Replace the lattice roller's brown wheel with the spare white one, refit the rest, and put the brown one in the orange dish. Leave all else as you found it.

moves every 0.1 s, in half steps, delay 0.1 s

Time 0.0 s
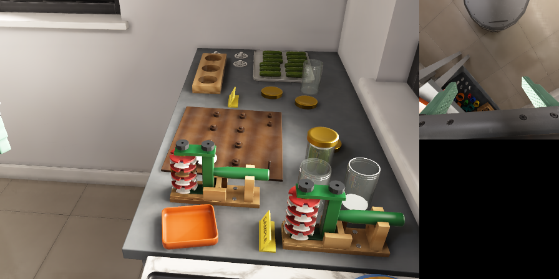C534 R398599403500600500420500560110e334493355

hold
B505499500
B516496500
B531493501
R505502504 B544491501
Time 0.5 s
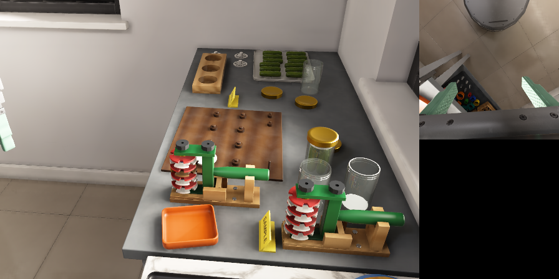C534 R402598407501600501420500559110e339493360

B552489501
B553488501
B548490501
B537492500
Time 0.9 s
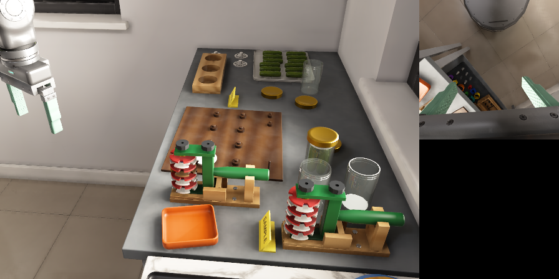C534 R420599423500600500419500559110e356493375

B522495500
hold
hold
hold
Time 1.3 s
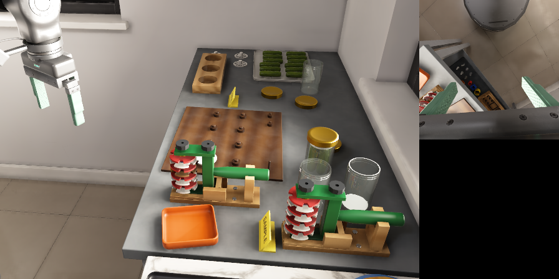C534 R424598426500600500419500559110e360493378

hold
hold
hold
hold
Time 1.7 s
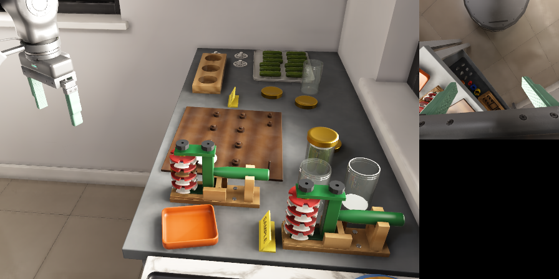C534 R424599426500600500419500559110e360493379

R514496498500546500460
R532494497500592500500
R562490495500610500500
R587484492500610500500
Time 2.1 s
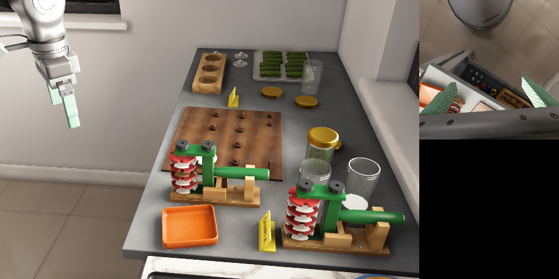C534 R431597426500600500462500593106e364494382

R606482491500610500500
R613482491498610499500
R614482489498610499500
R614484489500610500500
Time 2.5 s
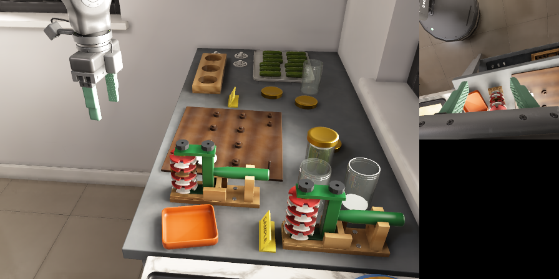C534 R456593424500600500543500590070e379497389

R614488489500610500500
R613496491498610499500
R603506491498608499500
R587514492500608497500
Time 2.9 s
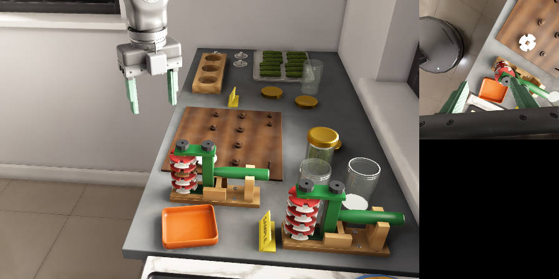C534 R480593422499600500596501529070e397504395

R555518494500610497500
R525520497500604497500
R506512499500564497500
R499506502500522500500
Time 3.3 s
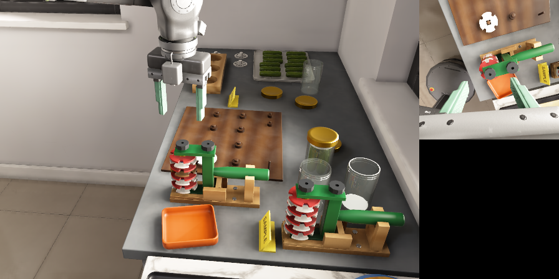C534 R489597421500600500592500461070e404508397

hold
hold
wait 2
R496498499
R494496498
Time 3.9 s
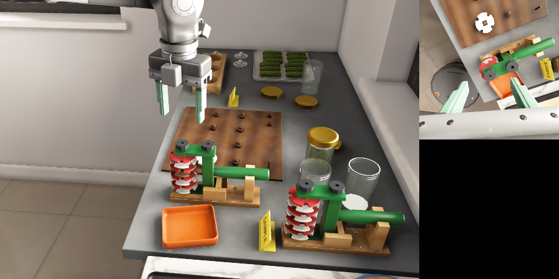C534 R489597421499600500592501460070e404509397

hold
hold
R496498499
hold
R496498499498502499468
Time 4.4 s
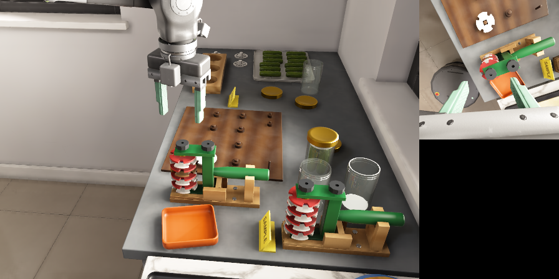C534 R488597421499600500592501460070e404508397

R498508496500514497500
R496520492501530498500
R497542490500540500500
R496566492500542500500
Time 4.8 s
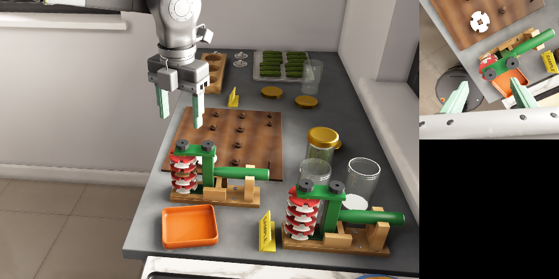C534 R488602420500600500582500443051e405509397

R498566496500528500500
R497552498
R497530498
R498512499
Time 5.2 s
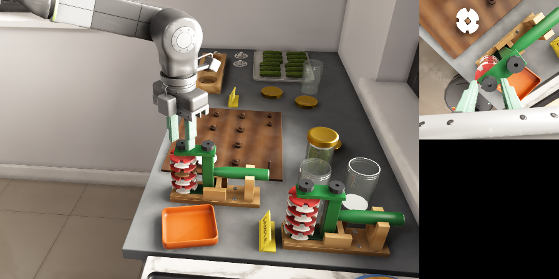C534 R488614419500600500575500433038e409511399

R498502499
hold
R497498500
hold
R497498500498500499481
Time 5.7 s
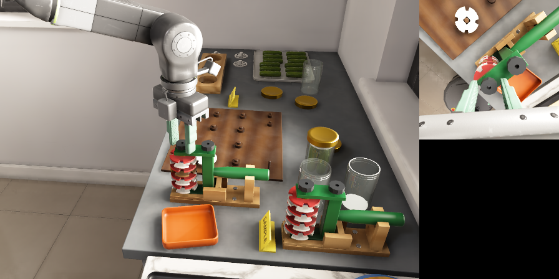C534 R488614419500600500575500434038e409512399

hold
hold
hold
hold
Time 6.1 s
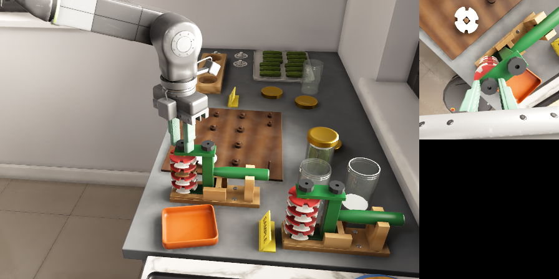C534 R488614419500600499575499434027e409512399

hold
R497498500501498498500
R497496500501464498490
R497496500500422500500
R497496500500398500500
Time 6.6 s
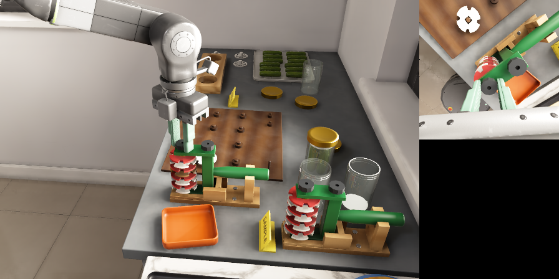C534 R488614419501600500586499449027e409512399

R497498500502394501500
R498498499502394501500
R497498498502392501500
R496498499500392500500
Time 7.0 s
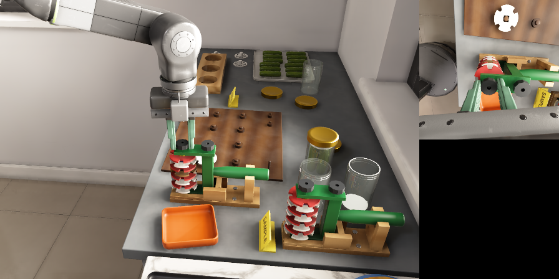C534 R488614419501600500597499526027e409511399

R497498500500394500500
R497496500502394501500
R496496499502392501500
R497498498500392500500
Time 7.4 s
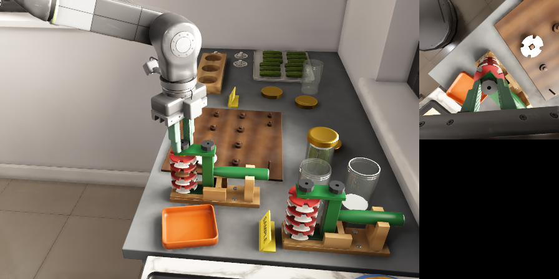C534 R488614419500600501548499588027e409511399

R497498500500394500500
R497496500500394500500
R497498500500392500500
R498498499500392500500
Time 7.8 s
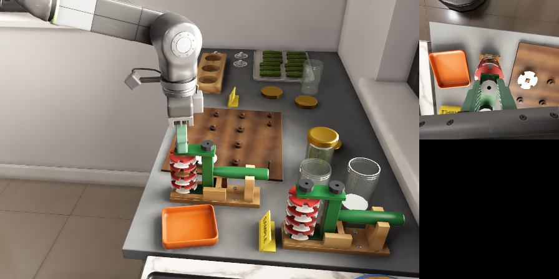C534 R488614419500600501470499595027e409512399

R498496499500392500500
R498496499500394500500
R496498499500394500500
R496498499500392500500
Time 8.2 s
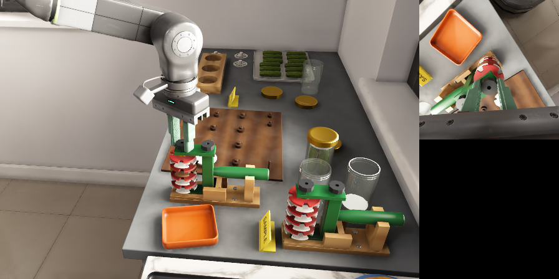C534 R488614419500600500410500545027e409512399

R497496500500392500500
R497496500500394500500
R497498500500394500500
R497498500500392500500
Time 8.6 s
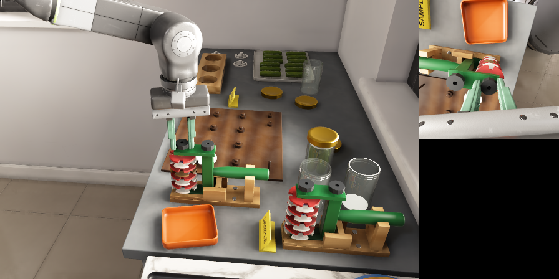C534 R488614419500600499406500466027e409512399

R498496499502392501500
R498496499502394501500
R496498499500394500500
R497498500500392500500
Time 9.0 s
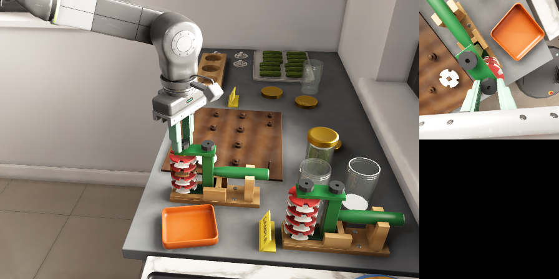C534 R488614419500600500459500409027e409511399

R497498500500396500500
R498498499500430500500
R497498500500472500500
R497498500500494500500
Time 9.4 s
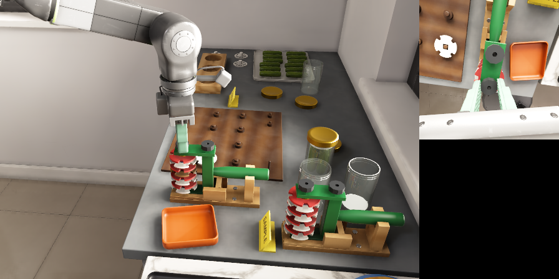C534 R488614419500600500520499402027e409511399

hold
R496498499500500500510
R497498498500500500507
hold
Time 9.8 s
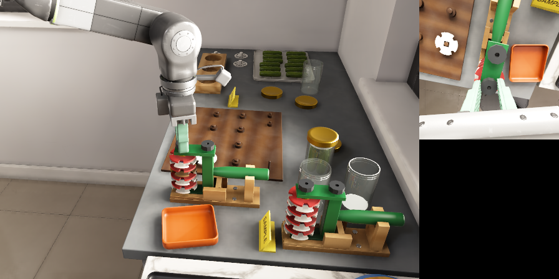C534 R488614419500600499521499402037e409511399

hold
R497498500500504500500
R497498500500536500500
R497498500500578500500
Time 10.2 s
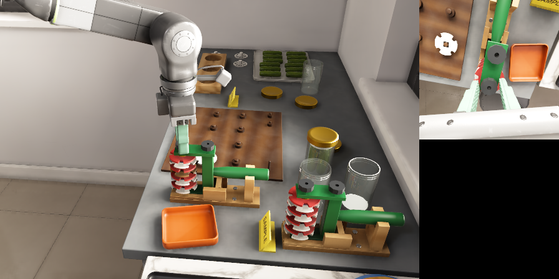C534 R488614419500600499510499400034e409512399

R497496500500602500500
R496496499500606500500
R497498498498606499500
R498498499498608499500
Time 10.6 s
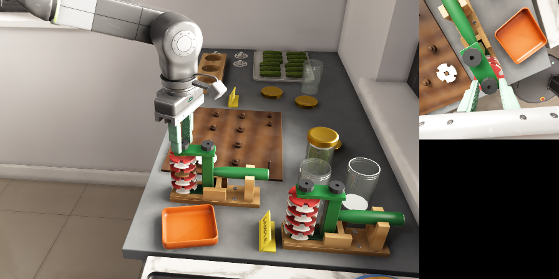C534 R488614419500600499437499423034e409512399

R497498500500608500500
R497498500500606500500
R497498500500606500500
R497498500498608499500
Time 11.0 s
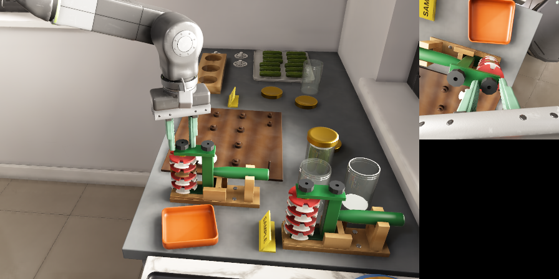C534 R488614419499600500400499492034e409512399

R497498498498608499500
R496498499500606500500
R497498500500606500500
R497498500500608500500
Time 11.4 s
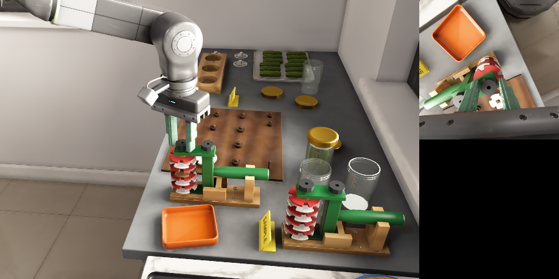C534 R488614419499600500426499567034e409512399

R498498499500608500500
R498498499498606499500
R497498500498606499500
R497498500500608500500
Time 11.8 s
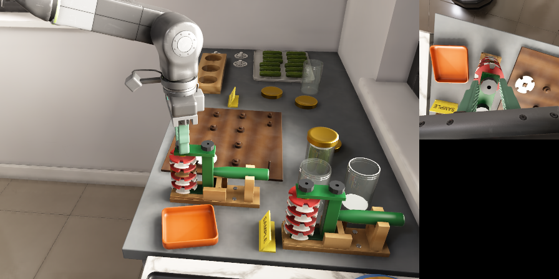C534 R488614419500600500497500600034e409512399

R497498498500608500500
R497498498500606500500
R497498500501606498500
R497498500498608499500
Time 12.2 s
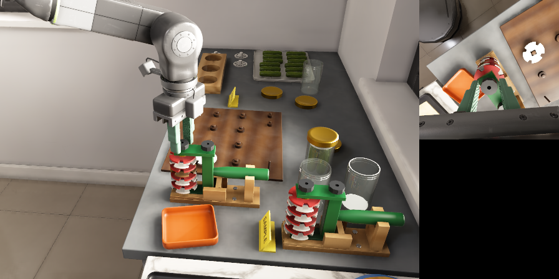C534 R488614419500600501570499571034e409511399

R497498500498608499500
R497498500500606500500
R498498499500606500500
R498498499500606500500
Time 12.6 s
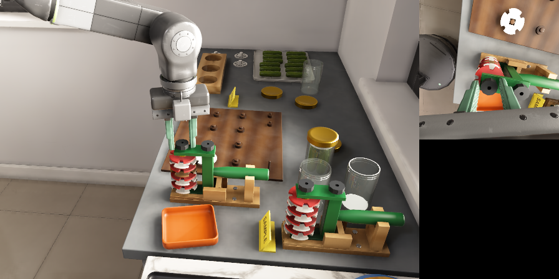C534 R488614419500600500600500499034e409511399

R497498500498608499500
R496498499498604499500
R496498499501570498500
R498498499501528498500
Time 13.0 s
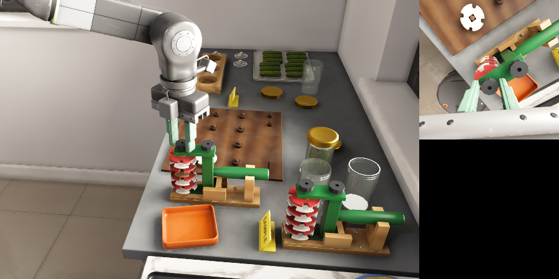C534 R488614419500600500576500435034e409511399

R498498499500506500500
R497498500500500500488
R497498500
hold
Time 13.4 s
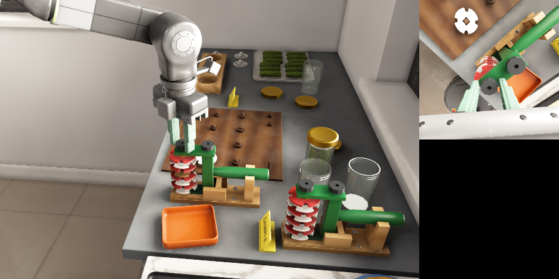C534 R488614419500600500574500433034e409511399

hold
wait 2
R497498500500498500500
R497498500500464500490
R497498500500420500500
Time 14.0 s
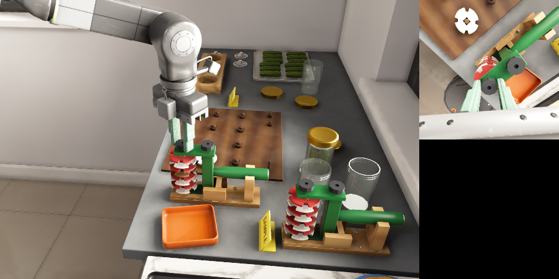C534 R488614419500600500577500436027e409511399

R498498499500398500500
R498498499500394500500
R498498499500394500500
R497498500500394500500
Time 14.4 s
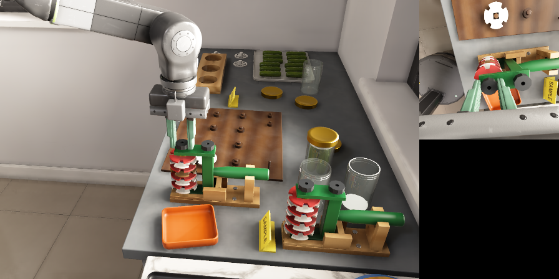C534 R488614419500600500600500505027e409511399

R497498500500392500500
R496498499502392501500
R496498499502392501500
R497498500502394501500
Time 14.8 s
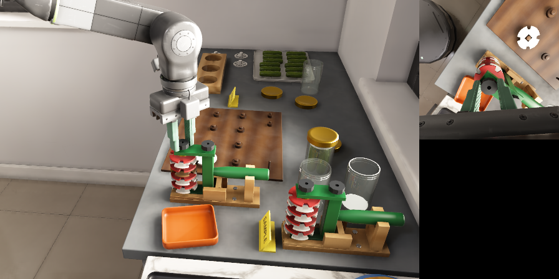C534 R488614419500600500565500576027e409511399

R497498500500394500500
R498498499500392500500
R497498498502392501500
R496498499502394501500
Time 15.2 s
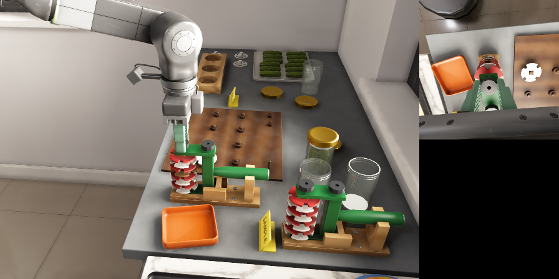C534 R488614419500600500490500599027e409512399

R496498499500394500500
R497498500500392500500
R497498500502392501500
R497498500502392501500
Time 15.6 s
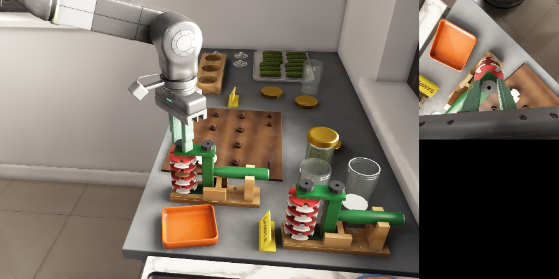C534 R488614419500600500421500562027e409512399

R496498499502392501500
R496498499502394501500
R496498499500394503500
R496498499499392502500
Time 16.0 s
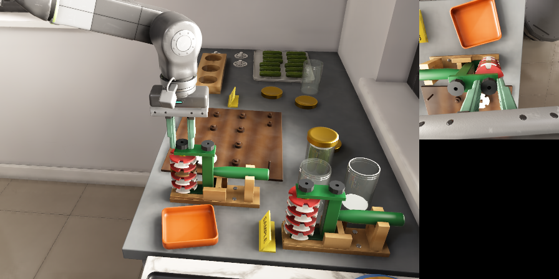C534 R488614419500600500401500486027e409511399

R497498500500392503500
R497498500502394501500
R497498498502394501500
R497498498500392500500
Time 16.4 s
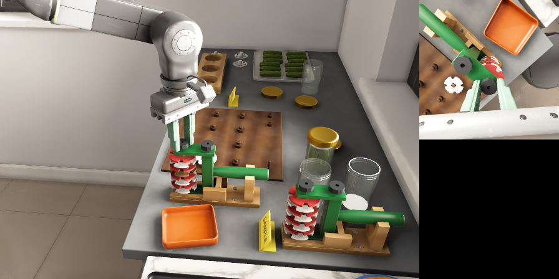C534 R488614419500600500442500419027e409511399

R497498500500392500500
R497498500500396500500
R497498500500430500500
R498498499500472500500
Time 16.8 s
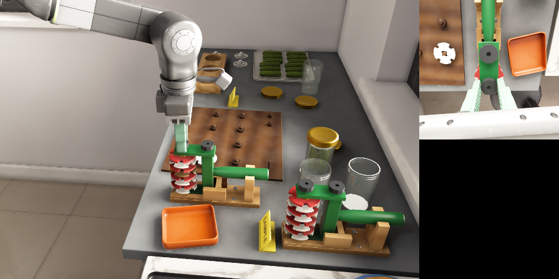C534 R488614419500600499515499401027e409511399

hold
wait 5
R498498499500500500510
R498498499500500500507
hold
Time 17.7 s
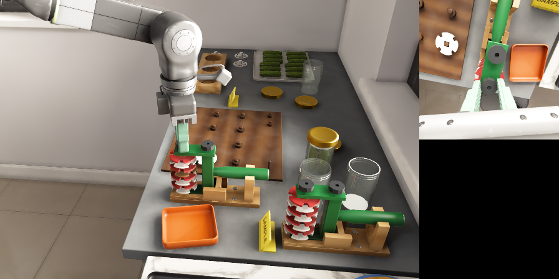C534 R488614419500600500520500402027e409512399

hold
R496498499500516500500
R496498499500560500500
R497498498500596500500
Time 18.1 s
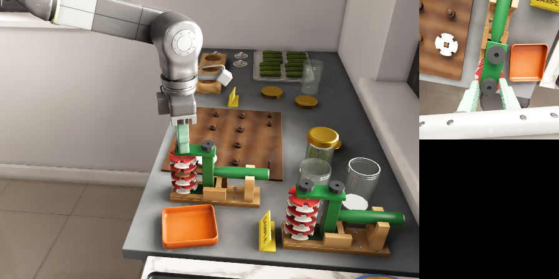C534 R488614419500600500510500400034e409512399

R498498499498608499500
R497498500498610499500
R497498500500612500500
R496498499500612500500
